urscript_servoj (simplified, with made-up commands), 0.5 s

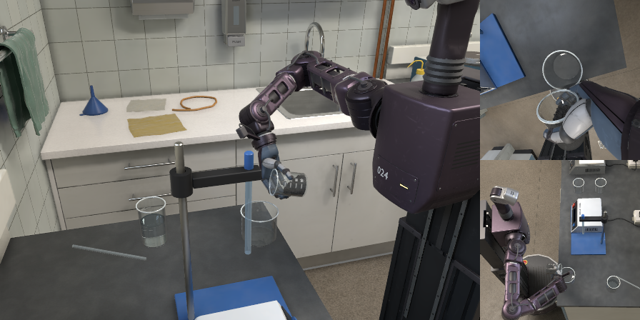R joints 65 100 -83 133 -60 64 -90, 250 -212 1051, -27 93 -26, 15 -22 -96, 47, tips 13 8 104, 18 66 105, 3 70 106, -11 71 102, -23 67 92. Torso joints 743. Camera 678 544 1546, -34 -83 -44, -93 38 0
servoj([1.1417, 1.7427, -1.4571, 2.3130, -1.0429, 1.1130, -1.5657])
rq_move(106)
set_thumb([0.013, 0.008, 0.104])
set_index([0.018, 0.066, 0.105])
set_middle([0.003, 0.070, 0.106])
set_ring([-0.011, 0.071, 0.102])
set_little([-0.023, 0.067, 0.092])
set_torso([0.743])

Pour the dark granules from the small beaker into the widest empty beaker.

servoj([1.1171, 1.7019, -1.4608, 2.2548, -0.9514, 1.1251, -1.4337])
rq_move(153)
set_thumb([0.015, 0.046, 0.094])
set_index([0.017, 0.046, 0.101])
set_middle([0.003, 0.057, 0.103])
set_ring([-0.011, 0.067, 0.102])
set_little([-0.023, 0.065, 0.092])
